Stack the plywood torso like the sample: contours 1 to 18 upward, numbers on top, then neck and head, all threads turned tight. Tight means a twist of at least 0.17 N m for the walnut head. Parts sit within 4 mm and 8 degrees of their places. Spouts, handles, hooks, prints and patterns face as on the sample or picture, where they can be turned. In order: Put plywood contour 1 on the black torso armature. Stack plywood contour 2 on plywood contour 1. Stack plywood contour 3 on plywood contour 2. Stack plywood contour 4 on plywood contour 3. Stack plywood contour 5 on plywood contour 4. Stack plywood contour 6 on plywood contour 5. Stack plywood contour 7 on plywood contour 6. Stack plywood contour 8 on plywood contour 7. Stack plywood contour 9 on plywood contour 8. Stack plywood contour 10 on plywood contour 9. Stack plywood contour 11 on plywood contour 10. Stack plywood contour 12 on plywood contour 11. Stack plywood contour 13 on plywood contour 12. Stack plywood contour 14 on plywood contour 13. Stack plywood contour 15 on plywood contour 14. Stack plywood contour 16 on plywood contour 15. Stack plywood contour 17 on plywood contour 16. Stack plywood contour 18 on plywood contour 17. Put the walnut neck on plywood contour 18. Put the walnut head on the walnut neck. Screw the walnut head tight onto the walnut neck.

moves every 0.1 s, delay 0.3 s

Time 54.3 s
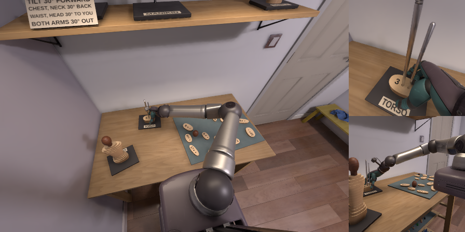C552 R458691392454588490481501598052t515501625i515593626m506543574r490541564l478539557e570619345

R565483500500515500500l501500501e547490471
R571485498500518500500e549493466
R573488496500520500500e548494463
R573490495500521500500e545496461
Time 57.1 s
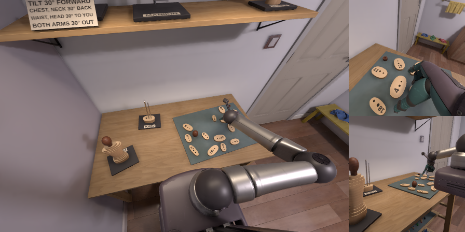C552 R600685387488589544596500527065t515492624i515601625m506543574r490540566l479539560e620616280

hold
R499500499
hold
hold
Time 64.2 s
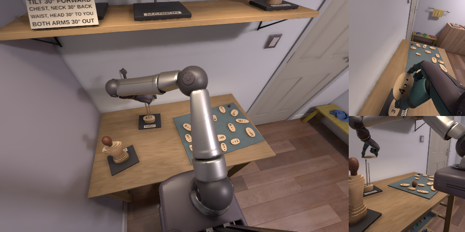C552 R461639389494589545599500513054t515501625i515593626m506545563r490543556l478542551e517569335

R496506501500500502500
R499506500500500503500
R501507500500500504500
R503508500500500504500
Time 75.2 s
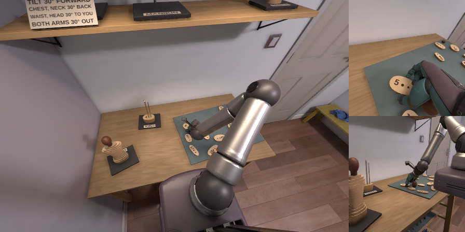C552 R529697375463589527559500581030t515516624i515578625m506544574r490540566l479539559e577577329

Rt500514498i501485497m500500497r501500497l500500497
R500500499t500517497i501483497m500500497
R500496499t500519497i501483497m500500497r500500497
R500491499i502483497m500500497r500500497l501501498
R500482499m500500497r500500497l501501498
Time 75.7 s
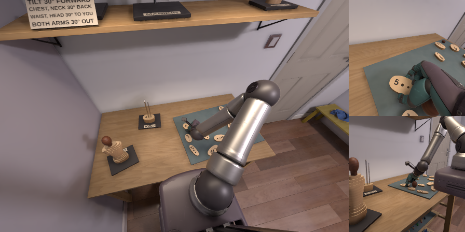C552 R529698375463589527559500581028t516517624i515575625m506544573r490540565l479539558e577577329

R500476499m500500497r500500497l501501498e496476485
R500479499i502482496m500500497r500500497l500500498e497480487
hold
Rm500500497r500501498l500500498
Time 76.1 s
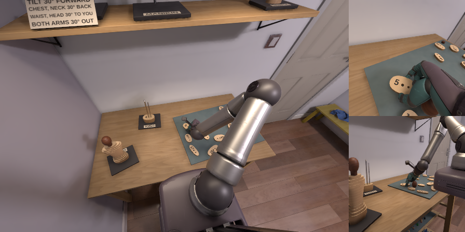C552 R529696375463589527559500581026t515518624i515575625m506544569r490540561l479540555e577575328

hold
hold
R497490500500499500500m500501498r499501499l500501499
R493480502500498500500
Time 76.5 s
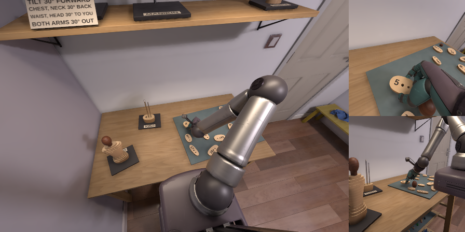C552 R529691375463589527559500581026t515518624i515575625m506544565r491540558l479540553e576570324

R484465507500494500500
R475454511500491500500r500501499l500501499
R466449515500487500500
R460448517500485501500
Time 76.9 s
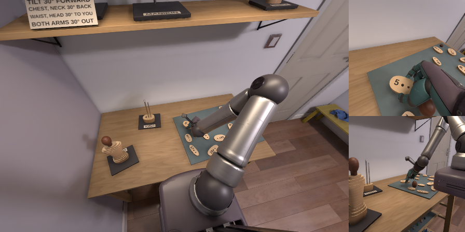C552 R528687375463589526558500582027t515518624i515575625m506545563r490541557l478541552e573565322

R456449519500482501500
R454451520500481501500
R453452521500480501500
R452453522500480501500
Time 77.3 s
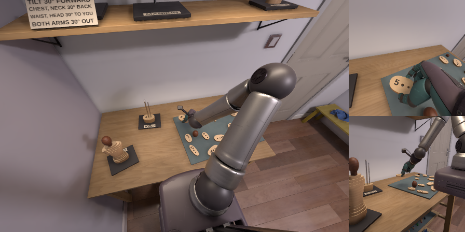C552 R519674379460589522548500588027t515518624i515575625m506545563r490542556l478542551e565554315

R451454522500480502500
R450455522500480502500
R449456523501480502500
R448458523501481501500
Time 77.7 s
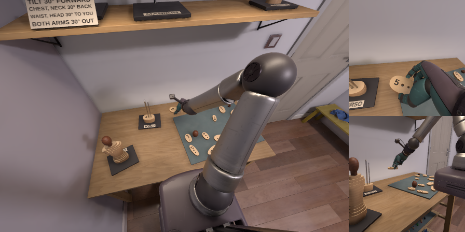C552 R502657387455589511526501597027t515518624i515575625m506545563r490542556l478542551e550543307

R445462523501482501500
R443469522500484501500
R445480517500486501500
R450491511500489500500
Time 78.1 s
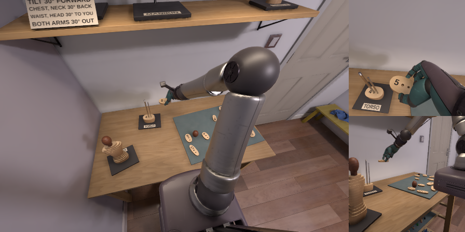C552 R486644394453588501504501600027t515518624i515575625m506545563r490542556l478542551e537541305

R462497505
R474500500
R486500498
hold
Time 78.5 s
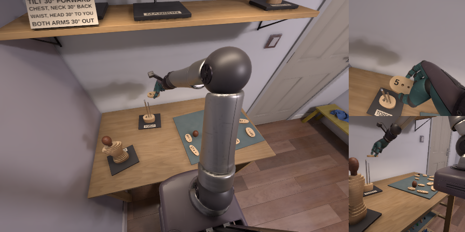C552 R470638399453588494490501600027t515518624i515575625m506545563r490542556l478542551e529543308

R499500499
hold
hold
hold
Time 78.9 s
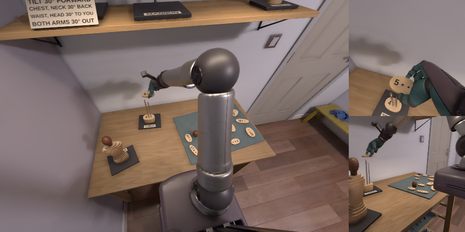C552 R464638399453588493488501599027t515518624i515575625m506545563r490542556l478542551e526544309

hold
hold
R502499499
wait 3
R499499496
R496500492
R492501487
R489502484
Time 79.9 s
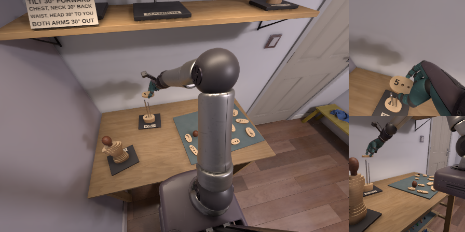C552 R464638399453588493488501599027t515518624i515575625m506545563r490542556l478542551e526544309

R489502483
R491502485
R494504489499500500500
R496506493
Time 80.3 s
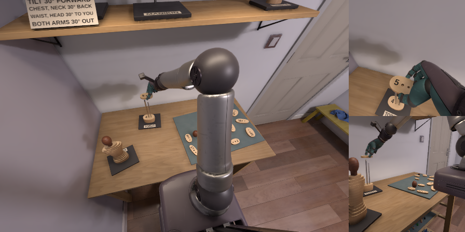C552 R461639395453588493488501599027t515518624i515575625m506545563r490542556l478542551e525543308

R499506497498500500500
R500507499497500500500
R501507500496500500500
R501508501496500500500
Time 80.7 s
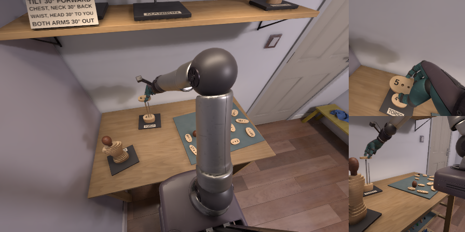C552 R459641392453588492488502599027t515518624i515575625m506545563r490542556l478542551e523543307

R502509501
R501510500
R501510499502500500500
R501510498504500500500
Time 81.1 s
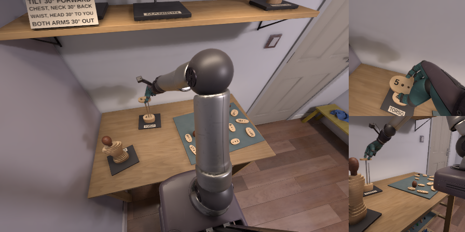C552 R458643392453588489488506599027t515518624i515575625m506545563r490542556l478542551e522544308

R501511497505500501500
R501515497
R501522498
R501530498501500500500
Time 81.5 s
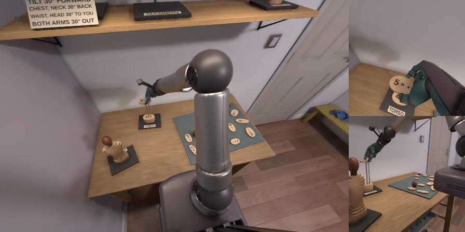C552 R458647392453588491488503599027t515518624i515575625m506545563r490542556l478542551e524545312

R501539498
R501546499
R501550499
R501552499
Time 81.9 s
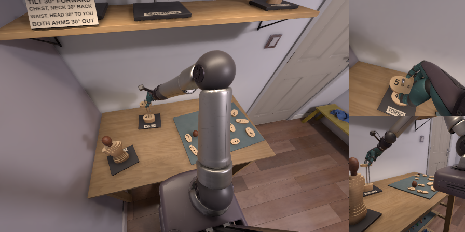C552 R458654392453588493488502599027t515518624i515575625m506545563r490542556l478542551e527548316

R501553499e522546541
R501551499
R501543499
R501531498t501514498i502487498r500501500
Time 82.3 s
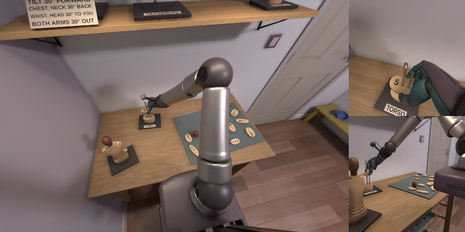C552 R458670392453588493488502599027t515518624i515575625m506545563r490542556l478542551e533558328

R501520498t500505500i500496500
R501511499t500499500i500501500r500499500
R501506499t500497500i500503500r500499500
Rt500495500i500504500
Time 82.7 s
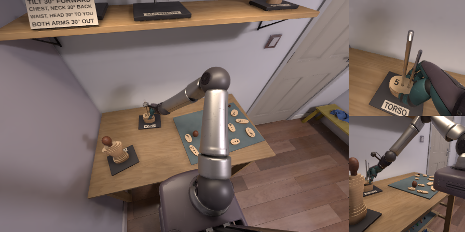C552 R458684392453588493488502599027t515518624i515576625m506545563r490543556l478542551e538572338

Rt500484499i500515499m500499505r500499504l500498503
Rt500487500i500513500m500500506l500499503
Rt500491500i500508500m500500506r500499508l501498506
Rt500498500m500500506l500499503
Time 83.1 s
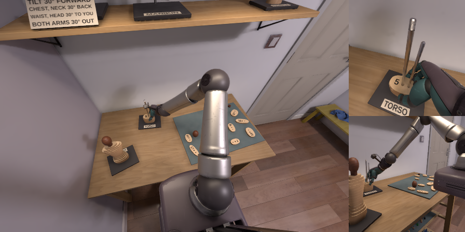C552 R458686392453588493488501599033t515514625i515580626m506545563r490542556l478542551e539575340

Rm500499505l500500503
Rr500500502l500500502
R502498499t500499500i500501500m500500502
R509493499r500500501
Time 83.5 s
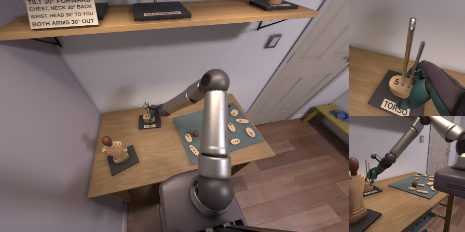C552 R458686392453588493488501599050t515503625i515591626m506544571r490540564l478540556e539575340

R518487499500502500500l500500501
R535481498500506500500
R549478495500510500500
R561479493500514500500l501499501
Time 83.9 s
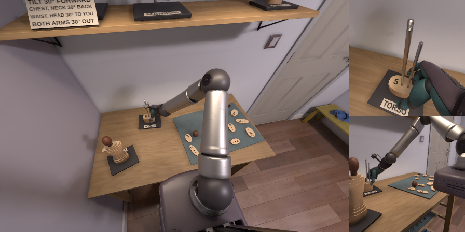C552 R460685392453588493488501599050t514502624i514591626m506544574r490540566l478540558e540574340

R567483490500516500500t500505500i500495500
R569488487500518500500t500511500i500489500
R570491485500519499500t501501500i501500500
R570494484500520499500t501506500i501496500m500500499r500500499l500500499e535486474
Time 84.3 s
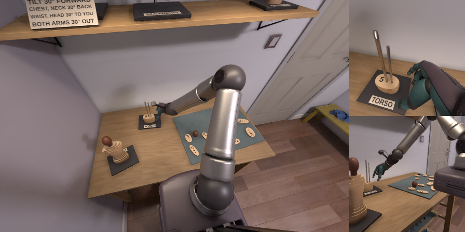C552 R475679391452588498499501600051t515502624i514591626m506544574r490540566l479539559e548567334

R570496484500521499500t500503500i500496500m500500501r499500500l500501500e532488474
R570498483500523500500t500503500i500497500m500500501r500500501l500500501
R569499483500523500500t500503500i500497500r500500501l500500501
R568500483500524499500t500506500i500495500m500500499r500500499l500500499
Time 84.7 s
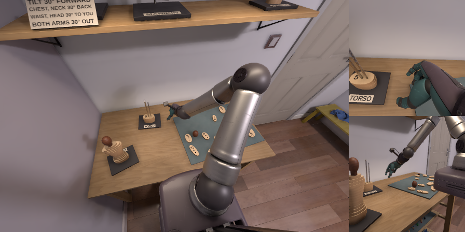C552 R497676387454588509520501598041t515509625i515585626m506544574r490540566l479539559e559561326

R568500484500524499500t500502500i500498500m500500499r500500499l500500499
R567500484500524499500t500505499i500494499
R566500484500524499500t500498500i500501500r500500501l500500501
R566501484500524499500e515494480
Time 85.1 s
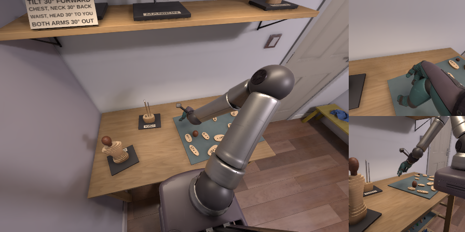C552 R521676382458588522547501588032t515515625i515579626m506544574r490540565l478539559e569557316

R566501485500524499500t500497500e515496481
R567501485500524499500t500499500
R567501485500524499500
R568502485500523499500
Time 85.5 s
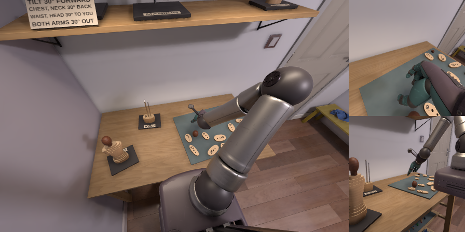C552 R540676378465588530566501575033t515514624i515579626m506544574r490540566l478539560e573555311

R568503485500523500500
R569504485500522500500
R569505486500522499500e514503489
R569506486499521499500e516505490
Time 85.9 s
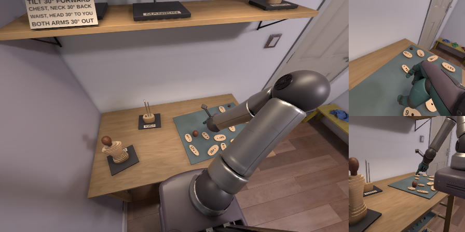C552 R565677374475589539585500552034t515513624i515580626m506544574r490540566l478539560e578554304

R568508487499519499500e517507492
R568511488500518499500e518511494
R564515490500516500500e519515497
R552518493500512500500e519517500
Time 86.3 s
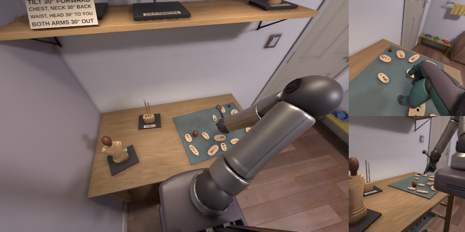C552 R584678371484589543594500534034t515513624i515580626m506544574r490540566l478539560e581555302

R537518497e517517503
R521514499e513514504
R510510500500502499500e508510504
Re504506502
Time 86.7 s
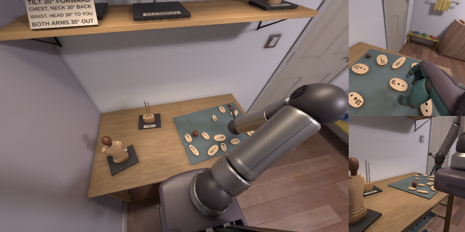C552 R604683368491589545598501518034t515513624i515580626m506544574r490540566l478539560e587559300

hold
R500500500500500500500
hold
hold
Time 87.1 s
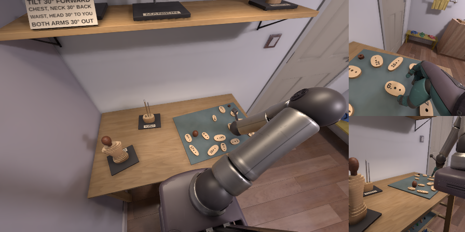C552 R608687368493589545599500516034t515513624i515580626m506544574r490540566l478539560e590562301

hold
R499499499
hold
R498499499
R497499499
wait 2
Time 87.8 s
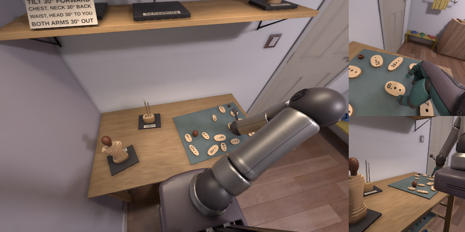C552 R608687368493589545599500516034t515513624i515580626m506544574r490540566l478539560e591563301

hold
hold
R499507505
R498514510
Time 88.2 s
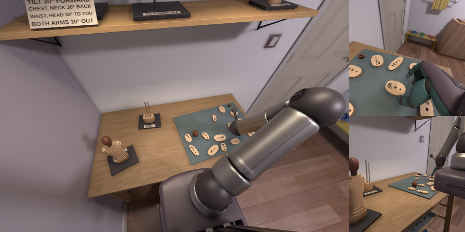C552 R607686368493589545599500516034t515513624i515580626m506544574r490540566l478539560e590563301

R497520514
R497522513
R498520509
R499518506t500506500i500494500
R499514502t500502500i500498500
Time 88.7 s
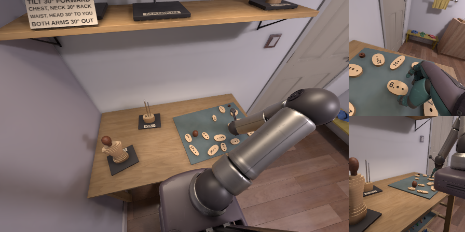C552 R607690371493589545599500516034t515513624i515580626m506544574r490540566l478539560e592566304

R499510501t500508499i500492499m500500499r500500498l501500499
Rt500504500i500494500m500500501r500500499l501500500
R499503499t500504500m500500501
Ri500497500m500500501
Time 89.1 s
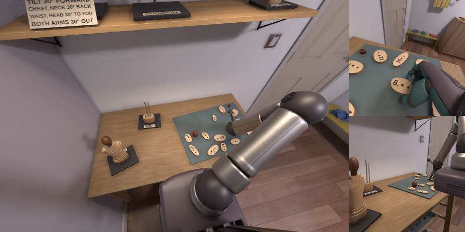C552 R606696373492589545599500516029t515516624i515576626m506544574r490540566l478539560e594572308

Rt500509499i501491498m500500498r500500499l500500498
Rt501515497i502485496m500500497r500500497
R499500499t501517496i502484496m500500497l501500497
R500496499t500519496i502483496m500500497r500500497l501500497
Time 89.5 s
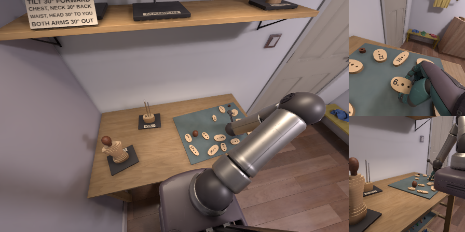C552 R607697374493589545599500516024t515519624i515573626m506543574r490540565l479539559e594573309

R500491499m500500497r500500497
R500482499m500500497l500500498
R499475499t502518496m500500497r500500497l500500498
R499478499
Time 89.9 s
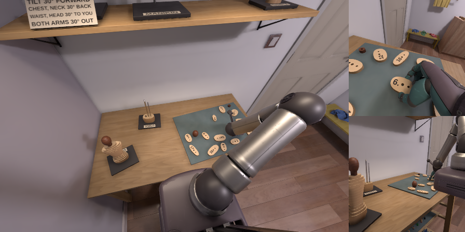C552 R606697374493589545599500516023t515520624i515571625m506544571r490540562l479539556e594573309

Rm500500497r500501497l500501498
hold
Rm500500497l500501498
hold
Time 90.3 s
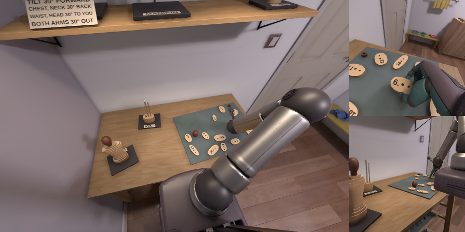C552 R606691374493589545599500516023t515520624i515572625m506544567r490540559l479540554e591567307

Rm500501498r499501499l500501499
R499498500
R496492500e498495497
R491484501500499500500m500501499r500501499l500501499
R477473503500496500500
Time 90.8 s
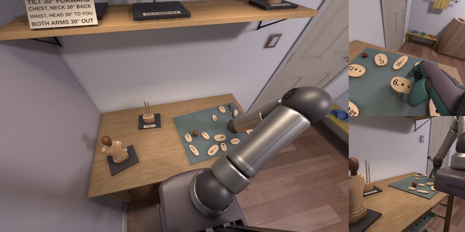C552 R606690374493589545599500516023t515520624i515572625m506544563r490542557l478541552e590566307

R462464507500491500500
R449461510500487500500
R441462511500484500500
R437465511500481500500e470472489
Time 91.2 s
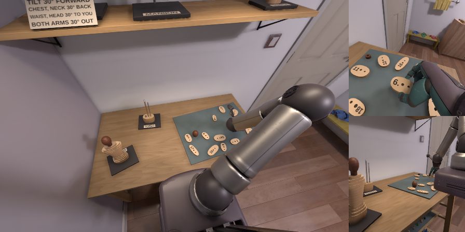C552 R601684375491589544598500520023t515520624i515572625m506545562r490542556l478542551e586561305

R435468512500479500500
R434470512500478501500
R434472512501477501500
R433473512501476501500
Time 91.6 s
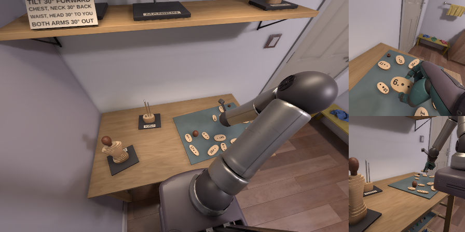C552 R584673378484589542594500535023t515520624i515572625m506545562r490542556l478542551e578553303

R433474513500475500500
R433475513500475500500
R434475513500475500500
R435475513500474501500
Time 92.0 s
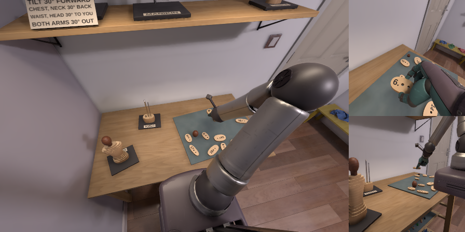C552 R562665382473589537582500558023t515520624i515572625m506545562r490542556l478542551e569546300

R435475513500474501500
R435476513500474501500
R434476513500475501500
R433476513500475501500
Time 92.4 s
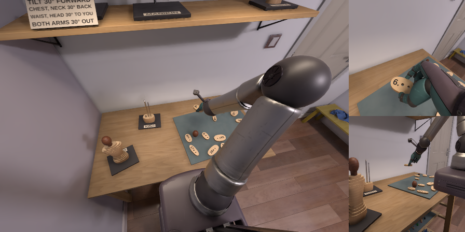C552 R538656387463589527560501580023t515520624i515572625m506545562r490542556l478542551e559541298

R433475513500475501500
R432475514501475500500
R431475514501476500500
R431477514500477501500
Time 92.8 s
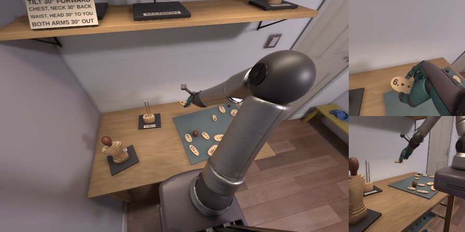C552 R520650390457589517539501592023t515520624i515572625m506545562r490542556l478542551e552540298

R430478513500478501500
R430481513500480501500
R430483512500481500500e466508516
R433489509500484500500e467509516
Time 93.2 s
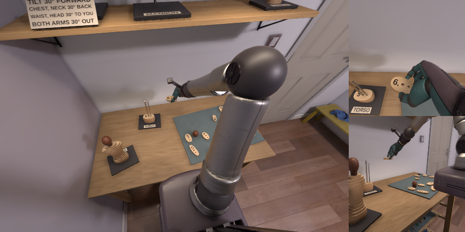C552 R498642395454589505513501599023t515520624i515572625m506545562r490542556l478542551e541539301

R438495505500488500500
R452499500501492500500
R467501498
R482501497
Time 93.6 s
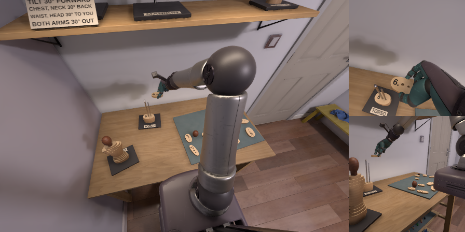C552 R473638398454589495491502600023t515520624i515572625m506545562r490542556l478542551e529542306

R493500498500500501500
hold
R501499499
hold
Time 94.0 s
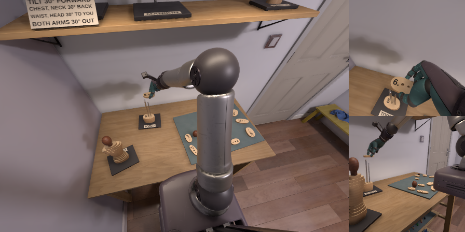C552 R465638398454589493488501599023t515520624i515572625m506545562r490542556l478542551e525543308

hold
hold
hold
R503499499
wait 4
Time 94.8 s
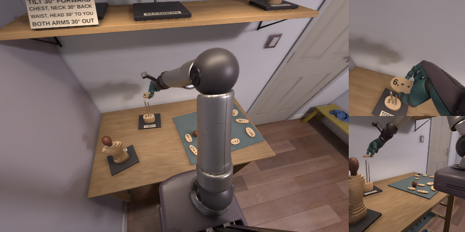C552 R465638398454588493488501599023t515520624i515572625m506545562r490542556l478542551e525543308

R498499496
R494500493
R490501489
R487502487
R487502487
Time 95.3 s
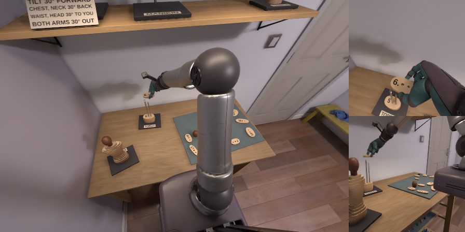C552 R465638397454588493488501599023t515520624i515572625m506545562r490542556l478542551e525543308

R488503488
R492504491
R495505494499500500500
R498506497498500500500
